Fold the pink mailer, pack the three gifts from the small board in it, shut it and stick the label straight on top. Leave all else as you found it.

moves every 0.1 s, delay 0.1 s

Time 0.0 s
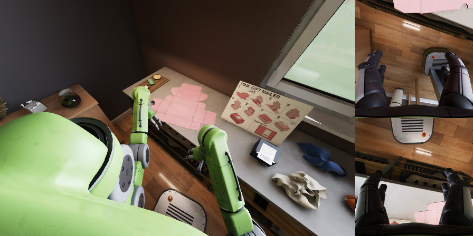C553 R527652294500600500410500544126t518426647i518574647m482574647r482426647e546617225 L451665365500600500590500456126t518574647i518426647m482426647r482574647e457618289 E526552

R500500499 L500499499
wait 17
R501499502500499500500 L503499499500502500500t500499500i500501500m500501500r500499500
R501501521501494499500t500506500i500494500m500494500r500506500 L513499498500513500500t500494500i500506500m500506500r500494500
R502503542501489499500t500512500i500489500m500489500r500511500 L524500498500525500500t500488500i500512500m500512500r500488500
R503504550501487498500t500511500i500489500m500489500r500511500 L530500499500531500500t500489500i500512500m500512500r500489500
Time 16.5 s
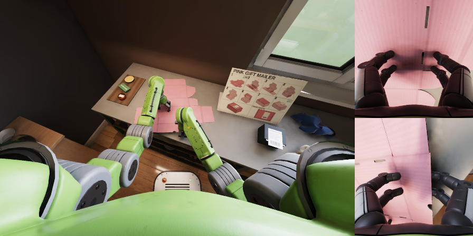C561 R507683334501598521495521402047t518469630i518531631m482531630r482469630e542628254 L469682372500600501400500498081t518548647i518452646m482452647r482548647e456624297 E500560

R498484515501496500500
R499479522497499500500i500499500
R499479529493500500500
R498484535491500500500
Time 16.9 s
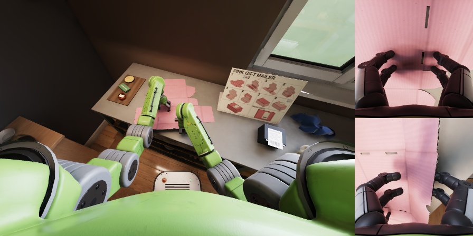C561 R507676340500598520501520402047t518469630i518532631m482531630r482469630e538624262 L469682373500600502400500498080t518548647i518452647m482452647r482548647e456624297 E500560

R499491539490500500500
R499499540492500500500i500499500m500495499
R499505538495500500500
R500505524 Lr500494501
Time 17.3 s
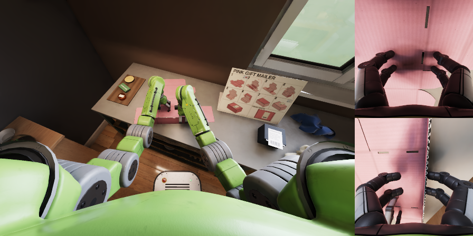C561 R507673352500600509501509400047t518469630i518532631m482530630r482469630e534619277 L469682372500600501400500498080t518548647i518452647m482452647r482548647e456624297 E500560

R501503507e499496504
R505502483499501498500e504499484 Le500503497
R512502465497501496500 Lr500494502
R523508462495500495500m500498500 L500522496
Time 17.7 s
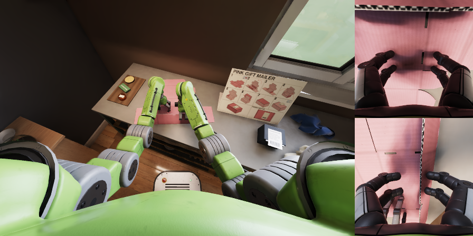C561 R508674354501600506501506400046t518469630i518531631m482528629r482469630e534618279 L469683372501600501400501498081t518548646i518451646m482452647r482548646e456625296 E500560

R533513470495500494500
R540516484496500495500m500501501
R544518495497500496500m500503501
R547517501498500497500m500504501
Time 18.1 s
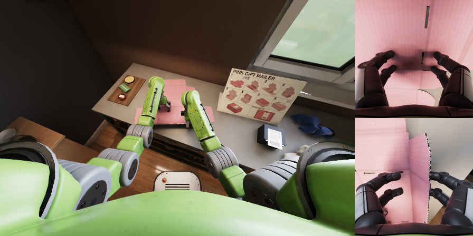C561 R521678341507600502501502400046t518469630i518531631m482527630r482469630e539620268 L469683372501600501400501498081t518548647i518452646m482452647r482548646e456625297 E500560

R546515503 Lm500500499
R529510503 Li500504502
hold
Lm500500501
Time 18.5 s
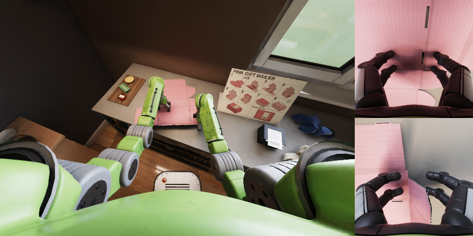C561 R538683341509600500501500400046t518469630i518531631m482530630r482469630e543622265 L469683372501600501400501498080t518548647i518452646m482452646r482549646e456625297 E500560

Lm500500501
Lr500493503
hold
R500502504
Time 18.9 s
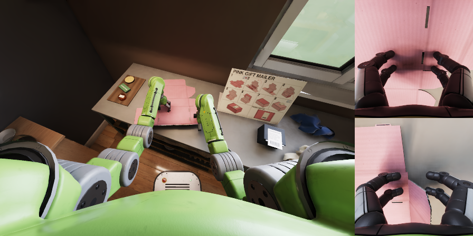C561 R538683341510600500501500400046t518469630i518531631m482531630r482469630e544622265 L469683372501600501400501498080t518548647i518452646m482452647r482549646e456625297 E500560

Li500503502
R499503504
hold
Lr500492502
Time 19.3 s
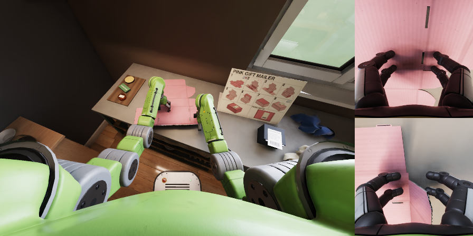C561 R538684341510599500501500400046t518469630i518531631m482531630r482469630e543622266 L469683372500600502400500498080t518548647i518452646m482452647r482549647e456625297 E500560

hold
R500501509
R501501522501499501500 Lr500492501
R500501531502498503500
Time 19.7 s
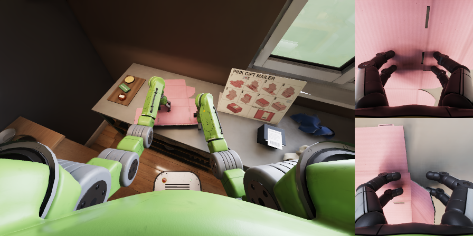C561 R539684345510600501502501400046t518469630i518531631m482531630r482469630e543622269 L469683372500600502400500498080t518548647i518452646m482452647r482549647e456625297 E500560

R497499533502499505500
R493498530501504506500 Lm500500499
R487499525500510505500
R488496516499524504500m500497500
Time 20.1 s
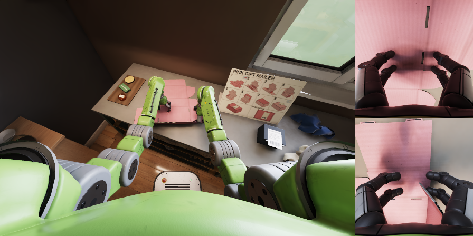C561 R536682356502600502496502400046t518469630i518531631m482533631r482469630e543620280 L469683372500600501400500498080t518548647i518452646m482452646r482549646e456625297 E500560

R494493506498541502500m500497500
R496492499498552500500m500497500 Lm500500501r500491502
R492494494499556500500 Li500503502
R484497493500556500500
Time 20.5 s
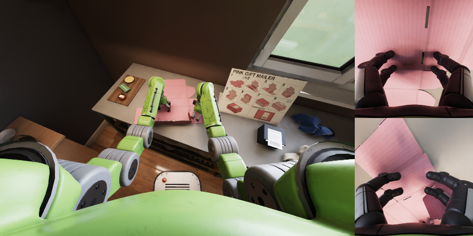C561 R533679356500600500432500427046t518469630i518531631m482529631r482469630e542621280 L469683372500600501400500498080t518548647i518452646m482452647r482549646e456625297 E500560

R478502494499556500500
R474504492499549500500m500501500
R473506486499537500500
R477508483499523500500i500501500m500502500
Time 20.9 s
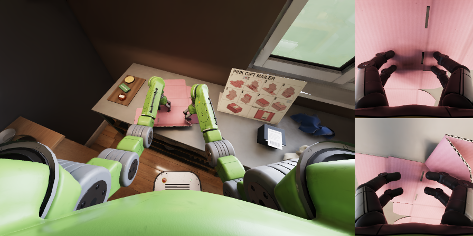C561 R523679350500600500401500489045t518469630i518530631m482530631r482469630e539626276 L469683372500600501400500498080t518548647i518452646m482452647r482549646e456625296 E500560

R482511485499510500500
R488510491i500502500 Lr500491502
hold
R497502512 Lm500501500
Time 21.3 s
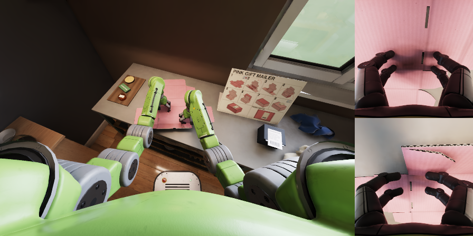C561 R518682345500600500400500498045t518469630i518529630m482531631r482469630e539628273 L469683372500600501400500498080t518548647i518452646m482452647r482548646e456625297 E500560

R497498530i500503501
R497497543
R497499548
R498500538i500499500 Lr500490502
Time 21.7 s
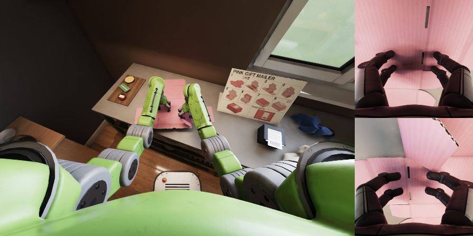C561 R517681358500600499400500498047t518469630i518532631m482531631r482469630e537625282 L469683372500600501400500498080t518548647i518452646m482452647r482548646e456625297 E500560

R499500519i500499500
hold
hold
hold
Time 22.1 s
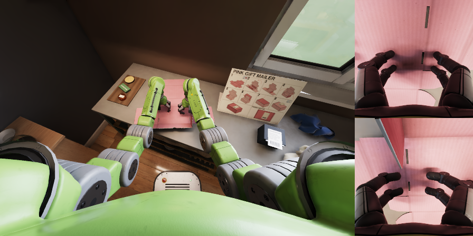C561 R517680364500600500400500498047t518469630i518531631m482531631r482469630e535621291 L469683372500600501400500498080t518548647i518452646m482452647r482548646e456625297 E500560

hold
hold
hold
R499502505t500496505i500506506m500506506r500494507 L498507495t500495499i500506499m500505499r500492499
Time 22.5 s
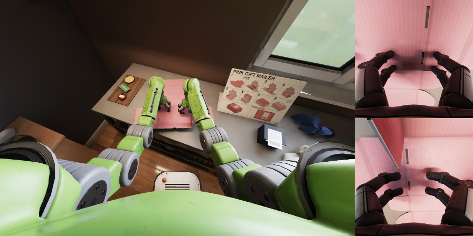C561 R517680364500600500400500497047t518469630i518531631m482531631r482469630e535621291 L469683372500600501400500498080t518548647i518452646m482452647r482548646e456625297 E500560

R499502508t500492511i500511513m500511513r500488514 L497494494498503500500t500490493i500511492m500511492r500488492
R499501508t500487514i500511513m500511513r500489513 L496485493498512500500t500489490i500512490m500512488r500488487
R499498505t500489511i500509509m500509509r500490509 L494478492498522500500t500490487i500511486m500512486r500490486
R498498502i500506504m500506504r500494504 L492480486497528501500t500491494i500503500m500502501r500499501
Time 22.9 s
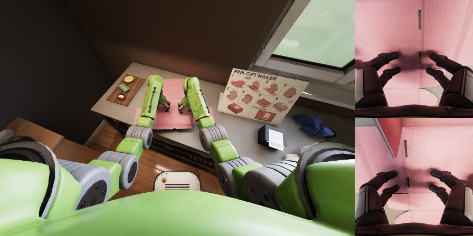C561 R516681365500600499400500497072t518456645i518544644m482544644r482456645e535620290 L467678367500600498401500515055t518536637i518465637m482466635r482533635e456625291 E500560

R494498503t500497502i500504502m500504502 L490483483497530501500t500491499i500512499m500511500r500490501
R479499504 L488488481496530501500t500503502i500502496m500502496r500499496
R465500503t500498499 L487492481496530501500t500504498i500500493m500500493r500500493
R469500498 L485494479495530501500t500502495i500497495m500497495r500503495
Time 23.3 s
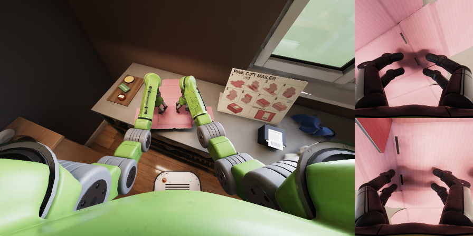C561 R508681368500600499400500497079t518453647i518548646m482548646r482452646e530617294 L462672360497600495418500557046t518533635i518471632m482471632r482529632e454626289 E500560

R481500493t500499500 L484495474495530501500t500498495
R493503492 L483495465496530501500t500498498
R499505495 L481496456496531501500
R501507498 L480497453496530501500
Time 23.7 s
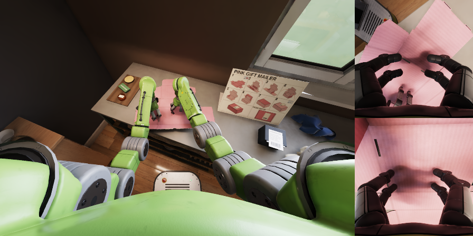C561 R503682365500600499400500497081t518452647i518548646m482548646r482452646e529618293 L455670346492599492451503587046t518532631i518469631m482469631r482531631e452629277 E500560

R501510500 L480500455496530501500
R500514499 L483508463496527501500
R501520499 L486518474496523501500
R502521499 L491528488498516501500
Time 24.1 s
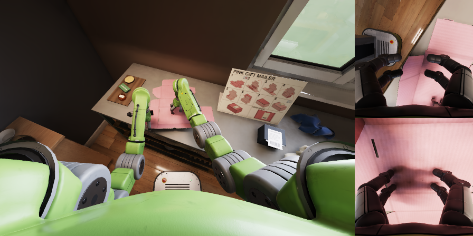C561 R502683368499600501400500498080t518451646i518547646m482546646r482450646e528619296 L447673332488599492490507599046t518531631i518469631m482469631r482531631e450633264 E500560

Rm500502501 L496532503502508500500
Rt500502500r500503501 L498526519504503498500
Ri500502502m500503501r500504502 L499515530506501498500
L499506533505500498500
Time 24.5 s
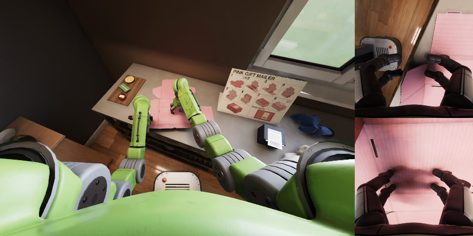C561 R502683368499600501400499498080t519451646i518547646m482546646r482450645e528619296 L446683337489599498498502600046t518531631i518469631m482469631r482531631e449640265 E500560

L500502533504500497500
Rt500502501i500503502r500505503 L501500533503500496500
Rm500504501 L504498532502499494500
Rt500503501 L509497528501493494500
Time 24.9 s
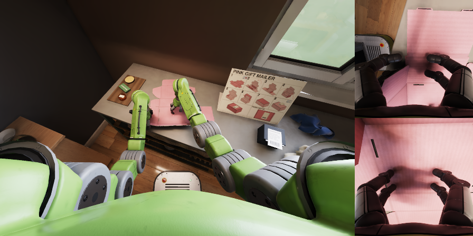C561 R502683369499600501400500498080t518451647i518547646m482547646r482450646e528619297 L446682350495600502498498600046t518531631i518469631m482465631r482531631e448638275 E500560

Rm500504501r500505502 L513498521500484495500m500505500
Rr500506502 L510495505499467497500
Ri500504502m500505501 L505492490498451499500m500504500
Rt500502500 L505492485498445500500
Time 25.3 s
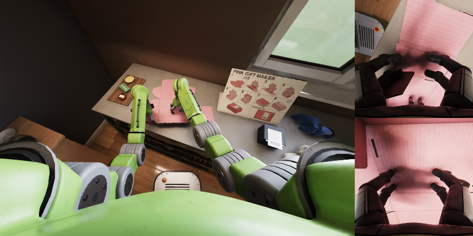C561 R502683368500600501400500498079t519452647i518547646m482547647r482451646e528619296 L449680351500600501454500589046t518531631i518469631m482470631r482531631e448635277 E500560

Rr500506502 L511494487499444500500
Rm500505500r500507502 L519499494499444500500m500499500
Rt500502499i500504501 L526504500499446500500
Rt500501499 L528507496499456500500m500498500
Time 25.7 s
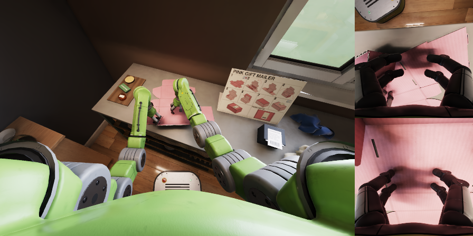C561 R502683369499600501400499498078t519453647i518547647m482548647r482451646e529619297 L457678348501600501404500526045t518531631i518470630m482471631r482531631e450633274 E500560

Rm500504500 L527510489499469500500
Rt500498500 L522512489499484500500
Ri500505501r500507502 L515514493i500498501m500499500
L507510498
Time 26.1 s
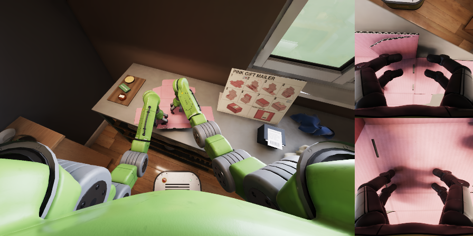C561 R502683369499600501400499498079t519453646i518548647m482549647r482451646e528618297 L466682342500600500400500497044t518531631i518471630m482470631r482531631e452634269 E500560

Rr500508502 L502505504i500497501
Rm500502500 L500500523i500496502
L500498542
L500498553i500497501
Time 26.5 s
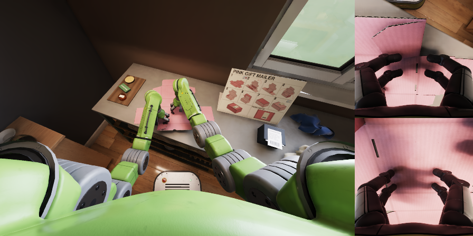C561 R502683369499600501400500498080t519452646i518548647m482549647r482451647e528619297 L467682348500600500400500498047t518531631i518469631m482469631r482531631e453633272 E500560

L497500554500501499500
Rm500501499 L484500551500503496500i500501500
Rr500508502 L471499547501506494500i500502499
L467500542501506493500
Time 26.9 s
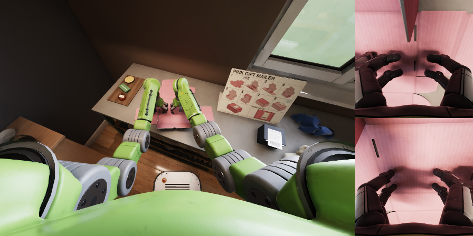C561 R502683368500600501400500498080t519452646i518548646m482550646r482451646e528618296 L461681371505600499400505502047t518531631i518468631m482469631r482531631e452623296 E500560

Rm500499500 L468502538501506493500
Rm500498500 L472505535501506493500
L477507531501505494500
Rr500509501 L485505520
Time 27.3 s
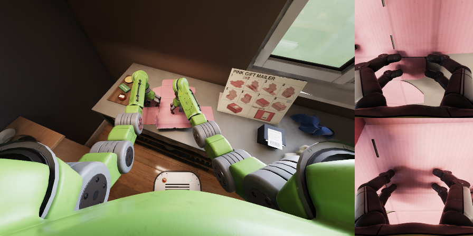C561 R502683368500600501400500498079t519452646i518548646m482549646r482451646e528618296 L451682383514599498402515510046t518531631i518469631m482469631r482531631e446615307 E500560

hold
hold
Rr500510502
Ri500506501
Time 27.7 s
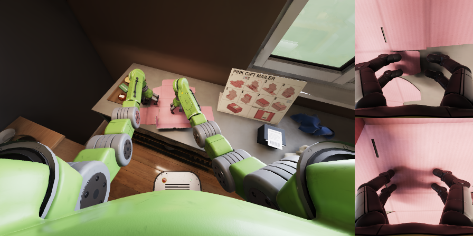C561 R502683368500600501400500498080t519452646i518548646m482549646r482451646e528618296 L449682386516599499402516511046t518531631i518469631m482469631r482531631e444611312 E500560

Ri500506502m500499501
Rr500510503 L500503503
Rr500511503 L500504504
L500504505
hold
